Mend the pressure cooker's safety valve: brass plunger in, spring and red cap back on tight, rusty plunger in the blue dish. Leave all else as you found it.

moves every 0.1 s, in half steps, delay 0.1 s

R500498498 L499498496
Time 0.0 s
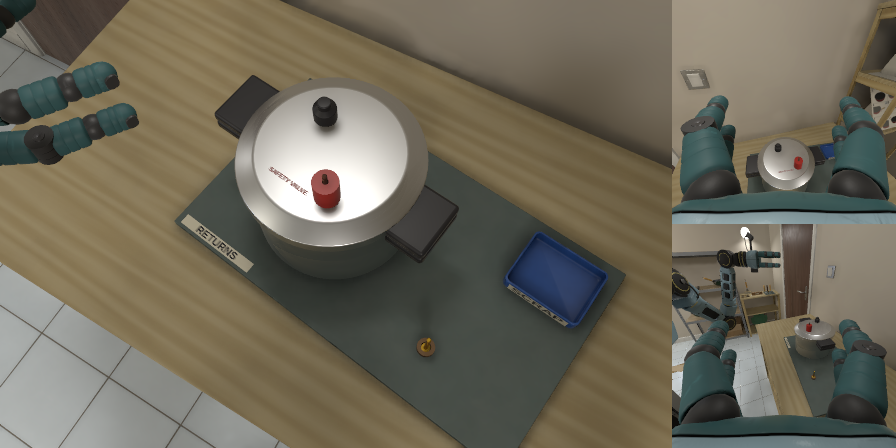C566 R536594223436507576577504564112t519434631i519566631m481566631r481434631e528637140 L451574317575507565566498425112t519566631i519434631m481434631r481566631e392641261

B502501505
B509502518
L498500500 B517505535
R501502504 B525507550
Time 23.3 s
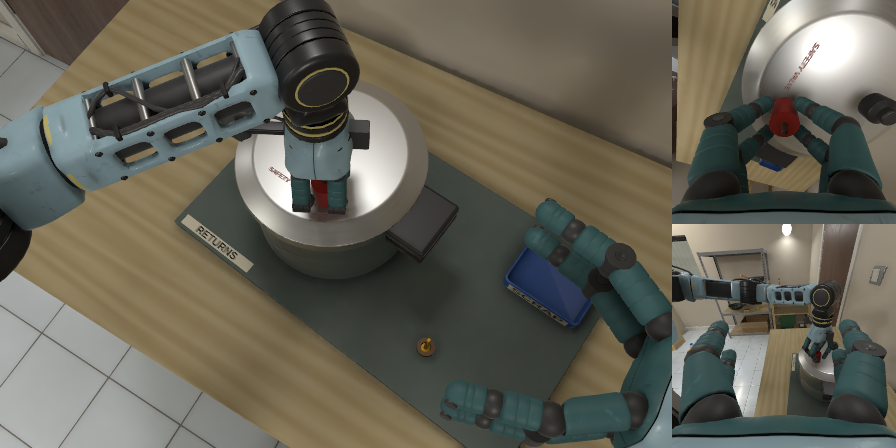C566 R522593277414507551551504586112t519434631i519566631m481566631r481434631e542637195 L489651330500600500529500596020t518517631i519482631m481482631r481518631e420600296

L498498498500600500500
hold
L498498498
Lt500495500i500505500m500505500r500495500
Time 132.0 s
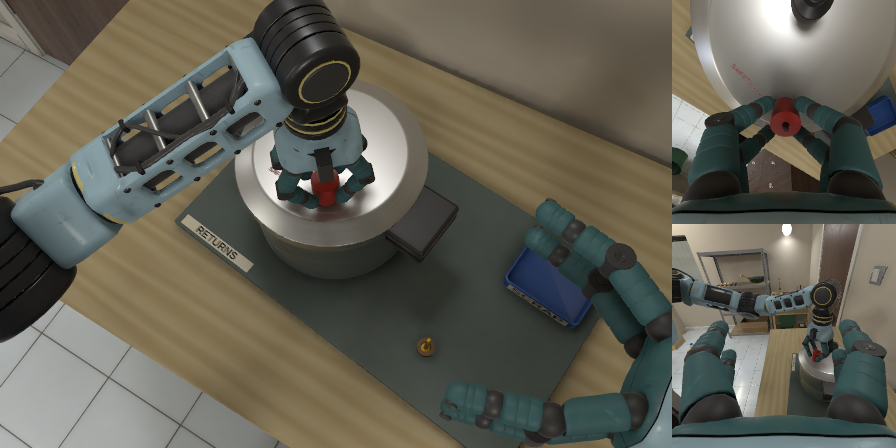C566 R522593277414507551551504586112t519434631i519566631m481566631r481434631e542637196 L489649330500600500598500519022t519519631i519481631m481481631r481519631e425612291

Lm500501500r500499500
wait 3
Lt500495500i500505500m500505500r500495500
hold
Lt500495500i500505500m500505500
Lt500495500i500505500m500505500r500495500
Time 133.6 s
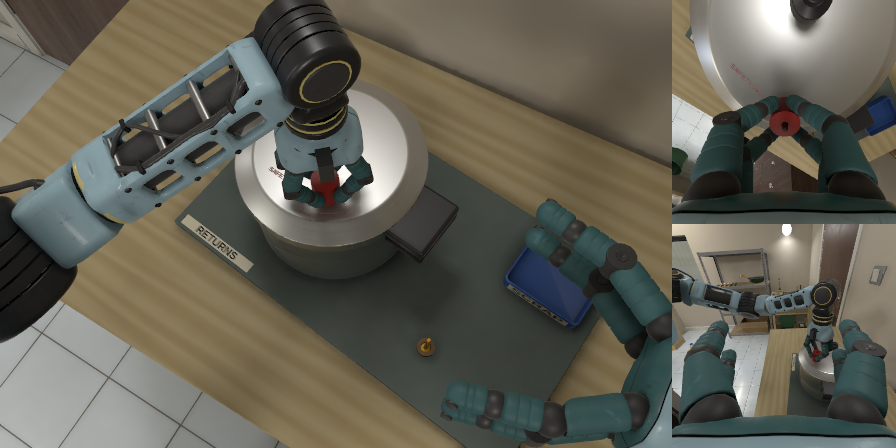C566 R522594277414507551551504586112t519434631i519566631m481566631r481434631e542637196 L489650330500600500598500519003t520509632i519490631m481491631r481513631e425612291

hold
Lt499491496i500512495m500512494r500489496
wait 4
Lt499495497i500507496m500507496r500493497
Lt499504499i500498499m500498499r500500499
Lt499509500i500492500m500491500r500505500
Lt499509501i500491501m500491501r500506501
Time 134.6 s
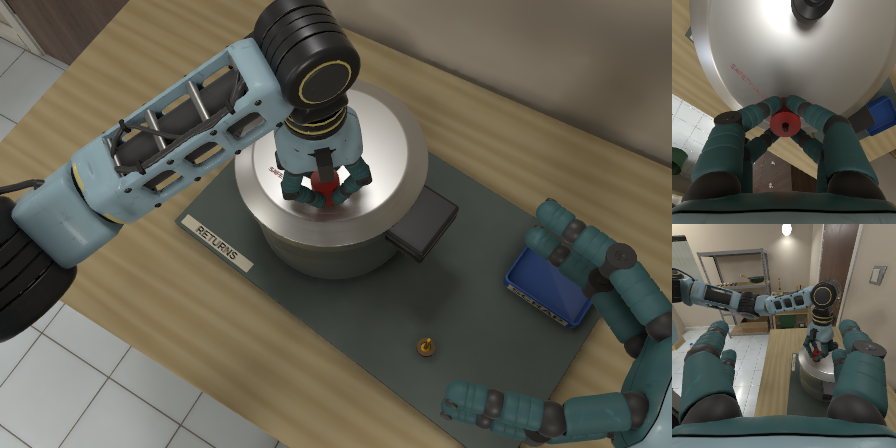C566 R522593277414507551551504586112t519434631i519566631m481566631r481434631e542637196 L489650330500600500598500519005t520511630i519490630m481490631r481513630e425612291

Lt499508501i500491501m500491501r500506501
Li500496500m500496500
Lt500501500i500499500m500499500r500501500
Lt500499500
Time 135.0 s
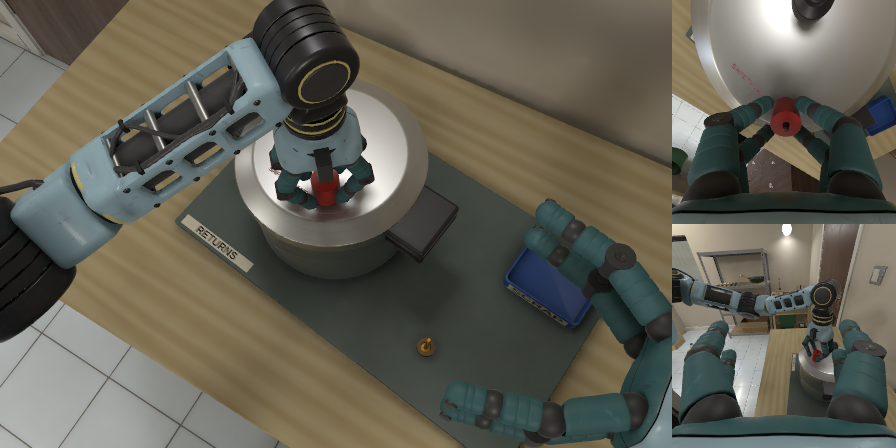C566 R522593277414507551551504586112t519434631i519566631m481566631r481434631e542637196 L489649330500600500598500519021t519519631i519482631m481482631r481519631e425612291

Li500501500
Lt500499500
hold
Lt500494500i500505500m500505500r500495500
hold
Lt500494500i500505500m500506500r500495500
Lt500500499i500505500m500506500r500495500
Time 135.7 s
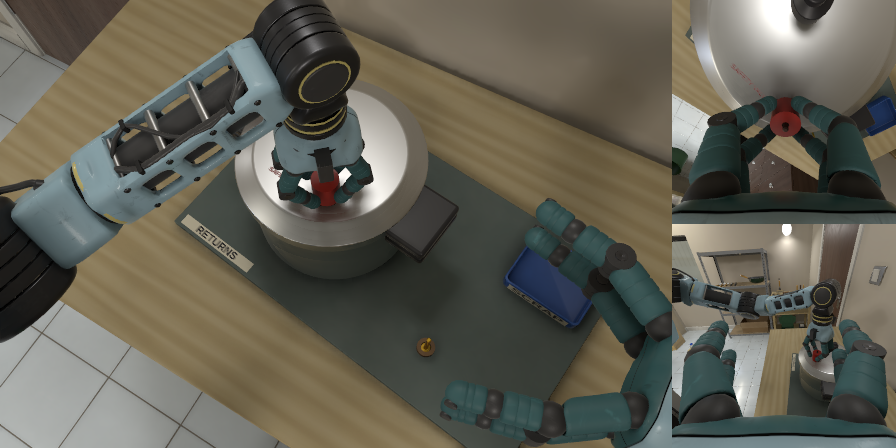C566 R522594277414507551551504586112t519434631i519566631m481566631r481434631e542637196 L489650330500600500598500519011t519514632i519486631m481486631r481515631e425612291

Li500505500m500506500r500499500
Li500505500m500500499
Lt500495499i500504498m500505498r500494498
Lt500490497i500510495m500511495r500487495
Lt500489496i500511494m500513494r500485494
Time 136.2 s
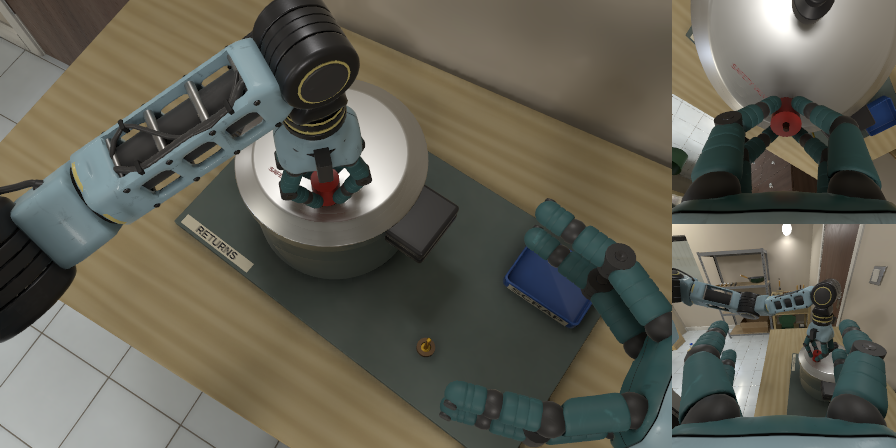C566 R522593277414507551551504586112t519434631i519566631m481566631r481434631e542637196 L489650330500600500598500519008t519514631i519490631m481489631r481514631e425612291

Lt500492497
Lm500511495r500488495
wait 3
Li500509496
Lt499497499i500505498m500506498r500493497
Lt499503500i500497500m500497500r500500499
Lt499507501i500492501m500492501r500506500
Lt499507501i500492501m500491501r500506500
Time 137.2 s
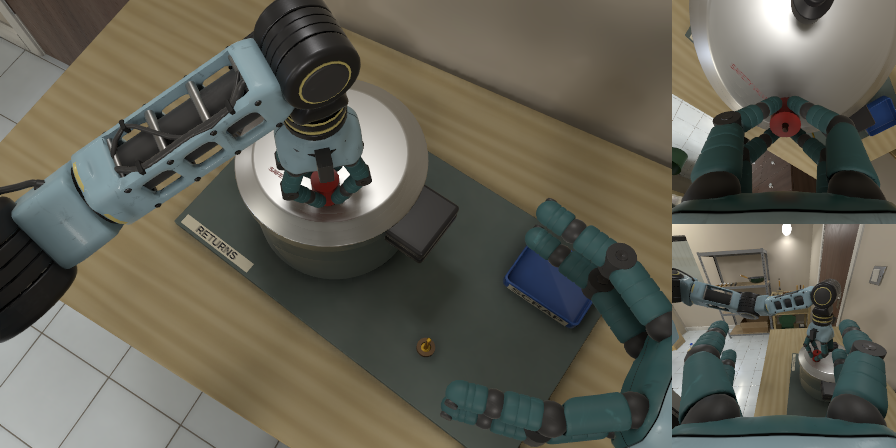C566 R522593277414507551551504586112t519434631i519566631m481566631r481434631e542637195 L489650330500600500598500519007t519512630i519489630m481489631r481513631e425612291

Lt500506501i500492501m500492501r500506501
Lt500504500i500497500m500496500r500503500
Lt500501500m500499500r500501500
Lt500499500
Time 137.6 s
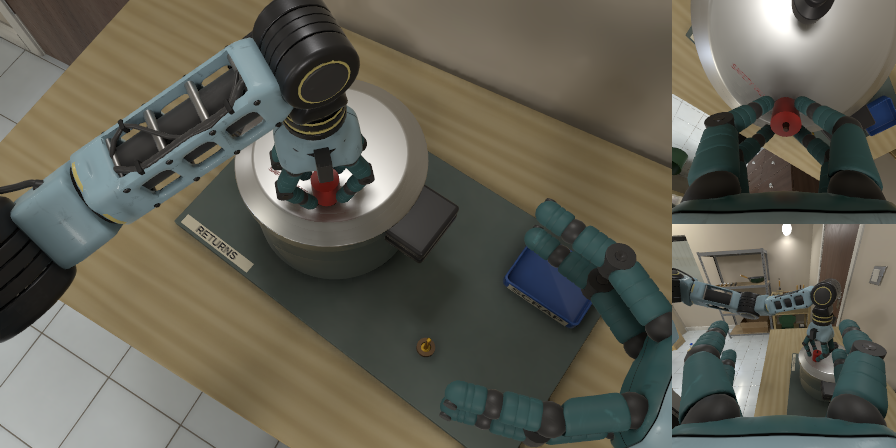C566 R522593277414507551551504586112t519434631i519566631m481566631r481434631e542637196 L489649330500600500598500519020t519518631i519482631m481482631r481519631e425612291

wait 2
Lr500499500
Lt500495500i500505500m500506500r500495500
hold
Lt500495500m500506500r500495500
Lt500501500i500505500m500506500r500495500
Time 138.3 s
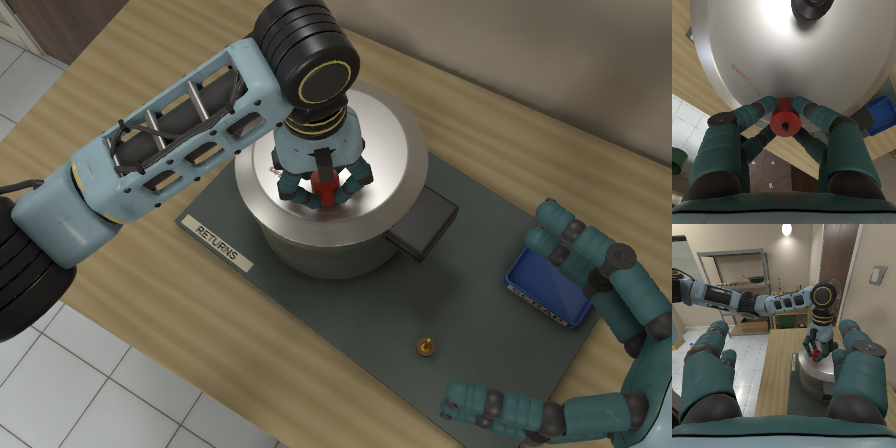C566 R522593277414507551551504586112t519434631i519566631m481566631r481434631e542637196 L489650330500600500598500519012t519514631i519486631m481487631r481515631e425612291

Li500505500m500506500r500499500
Li500505500m500500499r500501500
Lt500496499i500503499m500505498r500495498
Lt500491497i500509495m500511495r500487495
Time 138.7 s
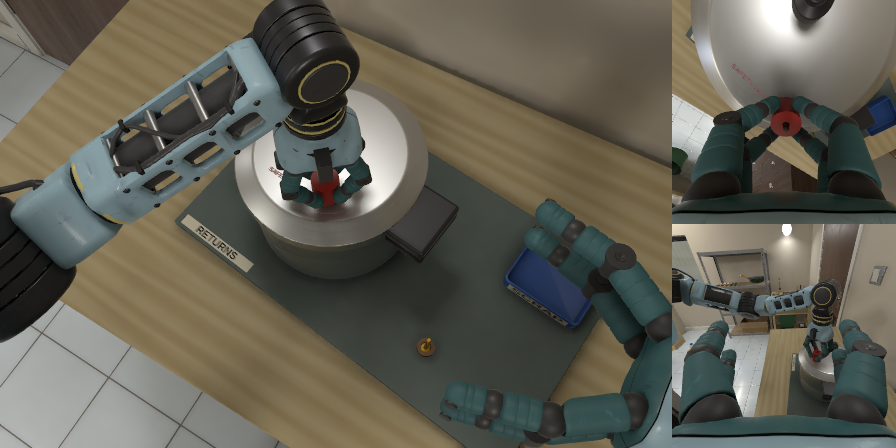C566 R522593277414507551551504586112t519434631i519566631m481566631r481434631e542637196 L489649330500600500598500519010t519515631i519489631m481489631r481514631e424612291

Lt500490496i500511494m500513494r500485494
Lt500492497
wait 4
Lt499497499i500505497m500506497r500492497
Lt499503500i500497500m500497500r500500499
Lt499506501i500492501m500491501r500506500
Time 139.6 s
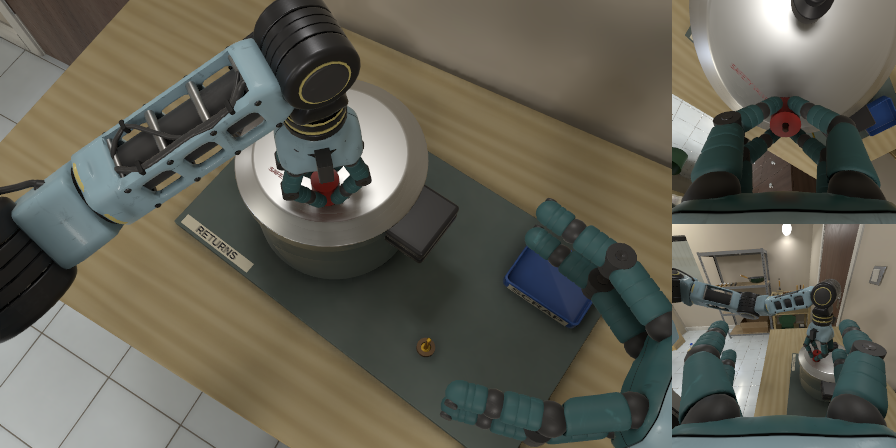C566 R522593277414507551551504586112t519434631i519566631m481566631r481434631e542637195 L489650330500600500598500519005t519512630i519490630m481491630r481512631e425612291

Lt500506501i500492501m500491501r500506500
Lt500505501i500492501m500492501r500506501
Li500497500m500496500
Lt500501500m500499500r500501500
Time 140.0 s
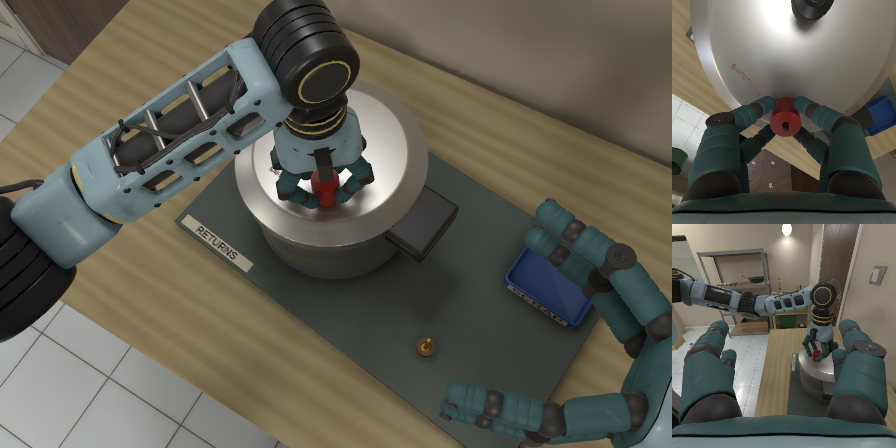C566 R522593277414507551551504586112t519434631i519566631m481566631r481434631e542637196 L489649330500600500598500519020t519518631i519482631m481482631r481518631e424612291

hold
Lt500499500
Lt500495500i500504500m500505500r500495500
hold
Lt500495500i500504500m500505500
Lt500495500i500504500m500505500r500495500
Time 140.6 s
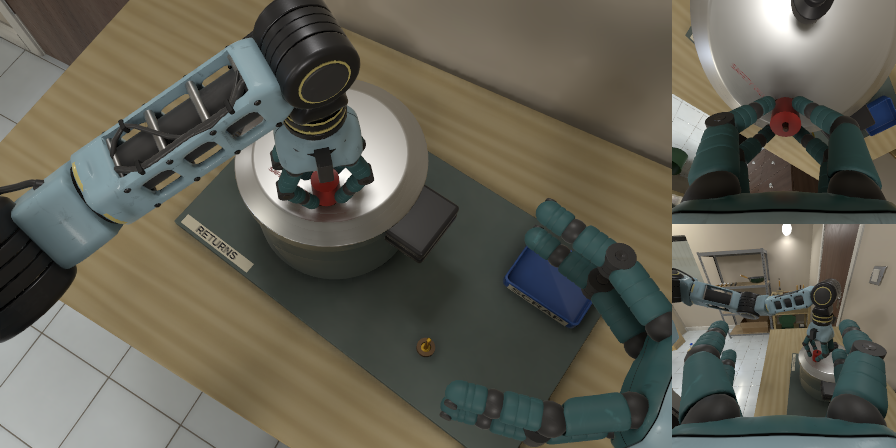C566 R522593277414507551551504586112t519434631i519566631m481566631r481434631e542637196 L489649330500600500598500519014t519515631i519485631m481485631r481515631e425612291

Lt500495500i500504500m500505500r500499500
Lt500494500i500504501m500506500r500501500
Lt500493499i500504500m500506499
Lt500493499i500499500m500507499
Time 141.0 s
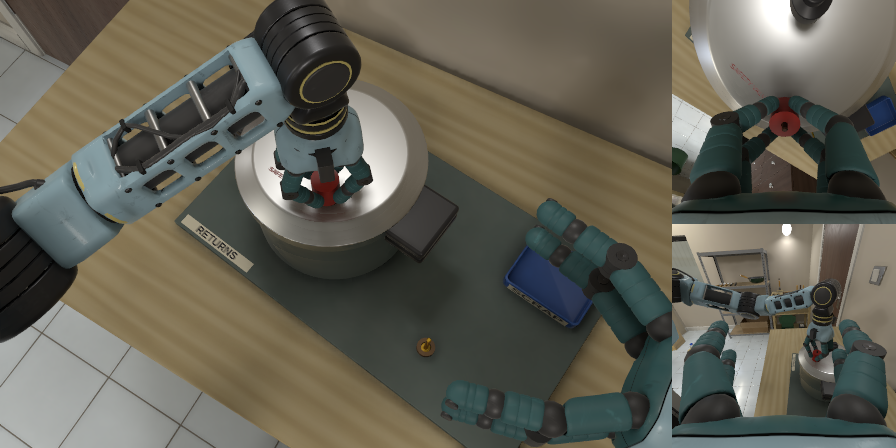C566 R522593277414507551551504586112t519434631i519566631m481566631r481434631e542637195 L489649330500600500598500519007t519512632i519488632m481489632r481515631e425612291

Lt500495498i500504498m500506498r500495498
Lt499491495i500511495m500512494r500488495
Lt499488494i500517493m500517491r500483493
Lt499490495i500513494m500513493r500488495
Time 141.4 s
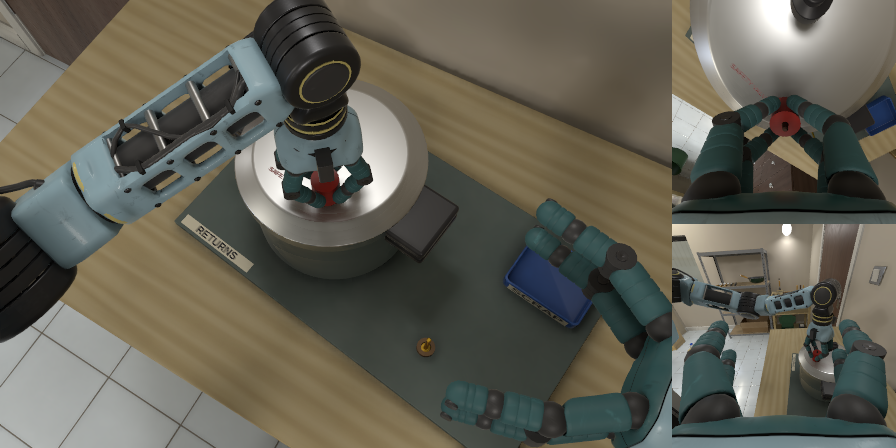C566 R522594277414507551551504586112t519434631i519566631m481566631r481434631e542637196 L489650330500600500598500519003t519509631i519490631m481491631r481512630e425612291

Lt499491496i500512495
Li500511495m500512494
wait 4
Lt499496498i500507497m500507497r500493498
Lt499503499i500498499m500498499r500501500
Lt499508500i500492501m500491500r500505501
Lt499508500i500492501m500491500r500506501
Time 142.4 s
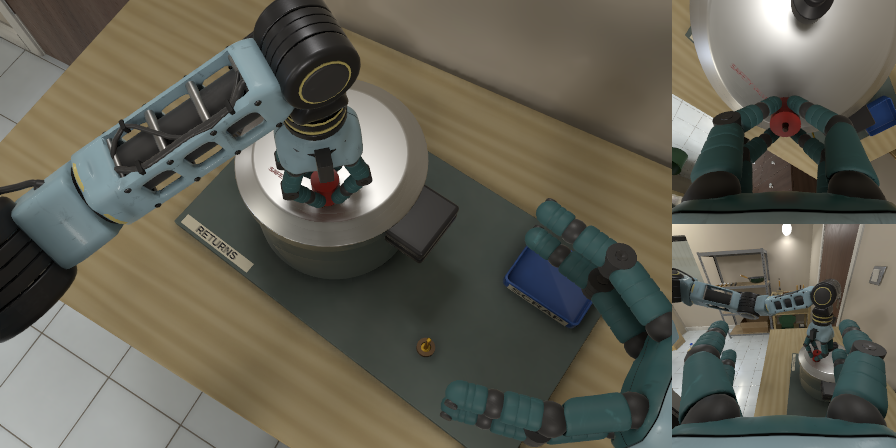C566 R522593277414507551551504586112t519434631i519566631m481566631r481434631e542637196 L489650330500600500598500519008t519513631i519488630m481489631r481513631e425612291

Lt499507501i500492501m500491501r500506501
Lt500504500i500496500m500496500r500504500
Lt500501500i500499500m500499500r500501500
Lt500499500
hold
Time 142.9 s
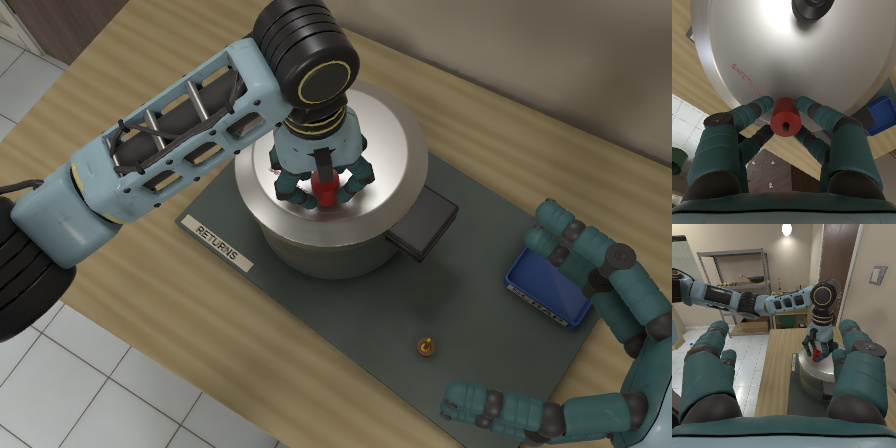C566 R522593277414507551551504586112t519434631i519566631m481566631r481434631e542637196 L489649330500600500598500519020t518518631i519482631m481482631r481518631e425612291

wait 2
Lt500494500i500505500m500505500r500495500
hold
Lt500494500i500505500m500505500r500495500
Lt500501500i500505500m500505500r500495500
Li500505500m500505500r500499500
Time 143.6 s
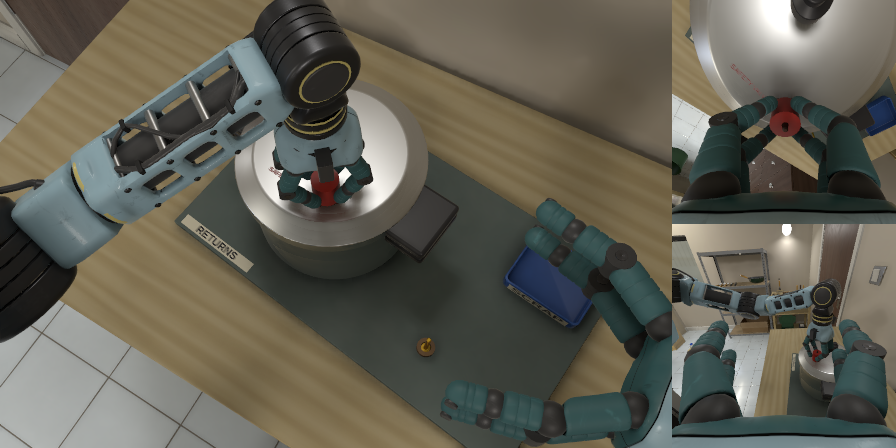C566 R522594277414507551551504586112t519434631i519566631m481566631r481434631e542637196 L489650330500600500598500519011t519514632i519487631m481486631r481514631e425612291

Li500505500m500501500
Lt500494498i500504498m500504498r500494498
Lt500489497i500510495m500511495r500486495
Lt500489496i500511494m500512495r500485494
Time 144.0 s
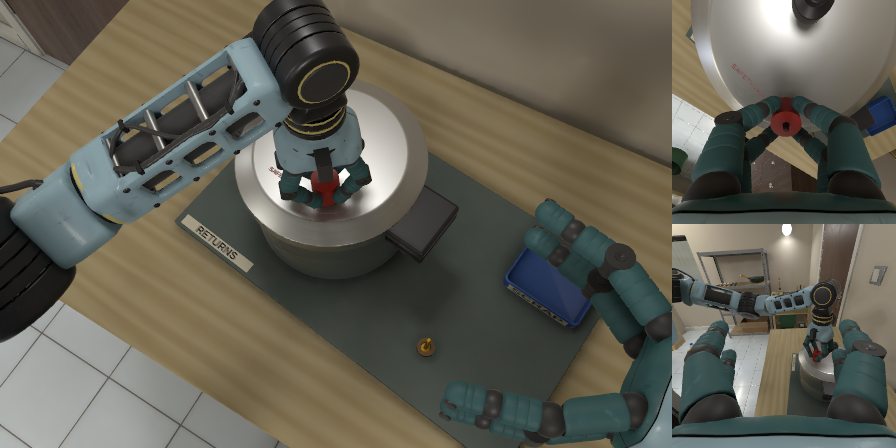C566 R522593277414507551551504586112t519434631i519566631m481566631r481434631e542637196 L489650330500600500598500519008t519514631i519490631m481489631r481514632e425612291

hold
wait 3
Lt499497498i500506497m500505497r500492496
Lt499503500i500498500m500497500r500500499
Lt499507501i500492501m500492501r500506500
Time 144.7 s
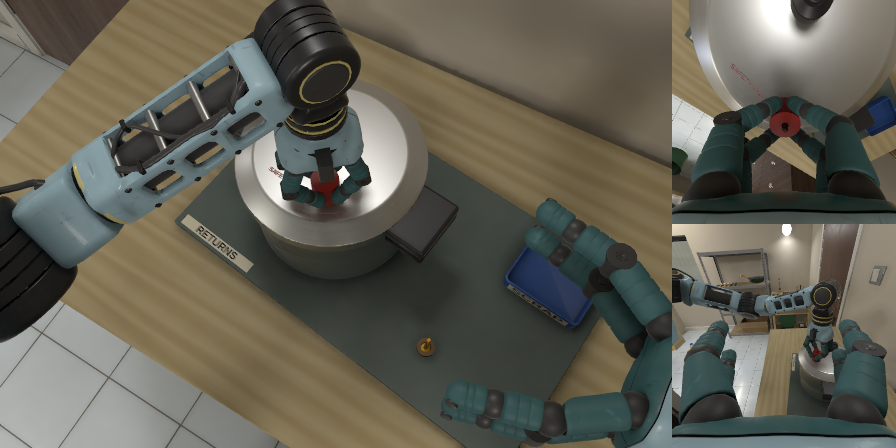C566 R522593277414507551551504586112t519434631i519566631m481566631r481434631e542637195 L489650330500600500598500519004t519511630i519490630m481490630r481512631e425612291

Lt500507501i500492501m500492501r500506500
Lt500506501i500492501m500492501r500506500
Li500497500m500497500
Lt500501500r500501500
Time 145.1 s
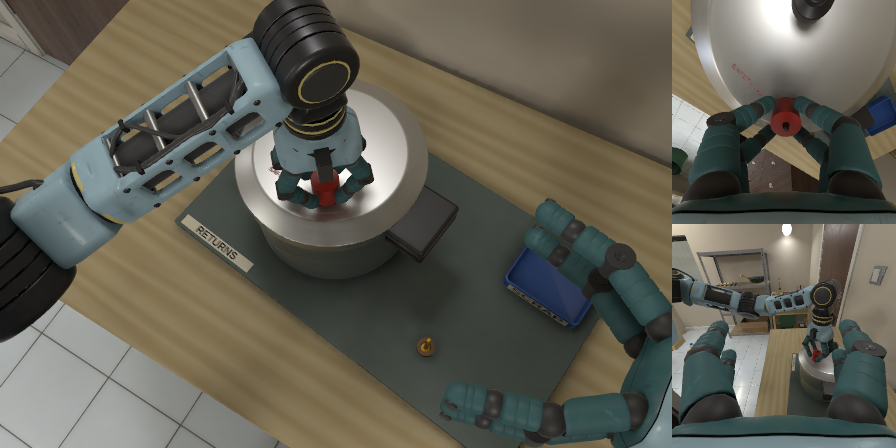C566 R522593277414507551551504586112t519434631i519566631m481566631r481434631e542637196 L489649330500600500598500519020t519518631i519482631m481482631r481518631e424612291

Lt500499500
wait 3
Lt500495500i500505500m500504500r500495500
hold
Lt500495500i500505500m500504500
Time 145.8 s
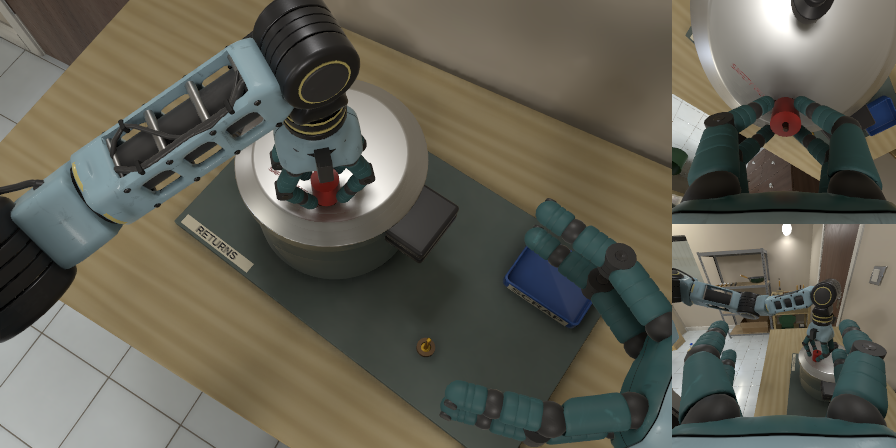C566 R522593277414507551551504586112t519434631i519566631m481566631r481434631e542637196 L489649330500600500598500519015t519516631i519484631m481483631r481516631e425612291

Lt500494500i500505500m500504500r500495500
Lt500494500i500505500m500504500r500499500
Lt500494499i500505500m500504500r500501500
Lt500493499i500500499m500499500r500501500
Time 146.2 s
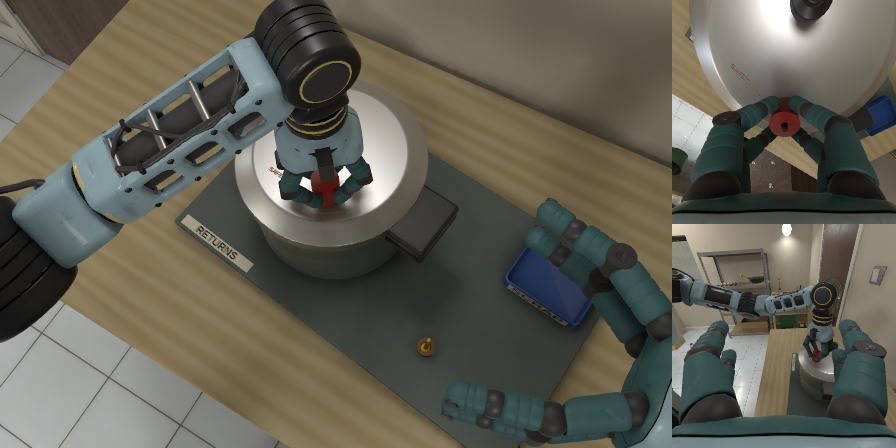C566 R522593277414507551551504586112t519434631i519566631m481566631r481434631e542637195 L489649330500600500598500519006t519511632i519489632m481487631r481514631e425612291

Lt500495498i500505498m500504498r500494498
Lt500491496i500512495m500511496r500487496
Lt499488493i500518491m500517492r500481492
Lt499488494i500518491m500517492r500482492
